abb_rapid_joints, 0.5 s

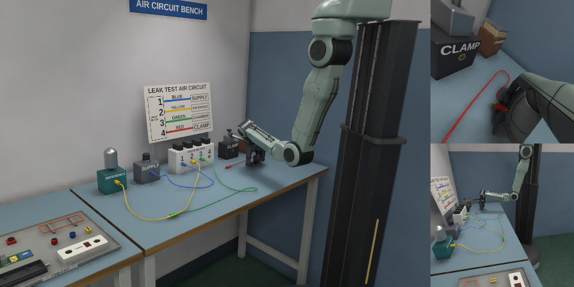R joints 65 8 93 -34 -87 69, 195 -500 821, 2 -2 -100, -72 -70 0, 13, tips 22 34 129, 23 80 131, 8 52 89, -14 49 80. Torso joints 702. Base. Camera 616 1113 1413, -13 -95 -28, -99 12 3
MoveAbsJ [64.9,8.0,93.4,-34.2,-86.7,69.1], vmax, fine, tool0;
g_MoveTo 13.4;
Set_thumb [22.1,33.9,129.1];
Set_index [22.9,80.4,130.5];
Set_middle [8.3,52.4,89.2];
Set_ring [-13.8,48.5,79.7];
Set_torso [702.4];
Set_base [0.0,0.0,0.0];

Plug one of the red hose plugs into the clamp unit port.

MoveAbsJ [65.5,5.6,95.3,-32.8,-82.1,71.7], vmax, fine, tool0;
Set_thumb [22.0,33.6,129.0];
Set_index [22.8,80.5,130.3];
Set_middle [8.3,51.8,89.1];
Set_ring [-13.8,48.6,80.1];
